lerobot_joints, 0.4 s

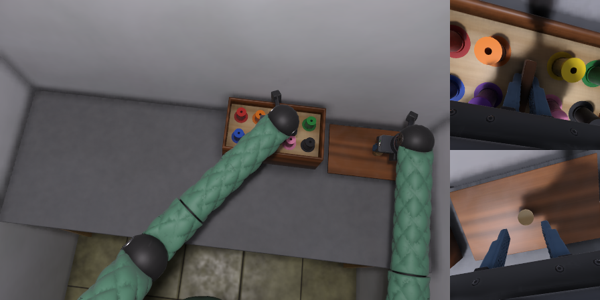R joints 11 31 6 85 29 -87 0, 734 -622 101, 21 -3 -98, -14 -99 0, 51. L joints 36 -13 -46 62 7 -83 39, 806 -276 103, 26 -3 -97, -14 -99 0, 14. Torso joints 938. Camera 363 -103 1288, 30 -1 -95, -2 -100 1
{"right_j1.pos": 10.6, "right_j2.pos": 31.2, "right_j3.pos": 6.0, "right_j4.pos": 85.3, "right_j5.pos": 29.4, "right_j6.pos": -87.1, "right_j7.pos": 0.1, "right_grip.pos": 46, "left_j1.pos": 35.5, "left_j2.pos": -13.0, "left_j3.pos": -46.3, "left_j4.pos": 61.8, "left_j5.pos": 7.5, "left_j6.pos": -83.4, "left_j7.pos": 38.8, "left_grip.pos": 12, "t1.pos": 938.0}

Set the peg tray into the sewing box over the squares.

{"right_j1.pos": 10.6, "right_j2.pos": 31.2, "right_j3.pos": 6.0, "right_j4.pos": 85.3, "right_j5.pos": 29.4, "right_j6.pos": -87.1, "right_j7.pos": 0.1, "right_grip.pos": 46, "left_j1.pos": 35.3, "left_j2.pos": -13.0, "left_j3.pos": -46.3, "left_j4.pos": 61.0, "left_j5.pos": 7.3, "left_j6.pos": -82.4, "left_j7.pos": 38.8, "left_grip.pos": 0, "t1.pos": 938.0}
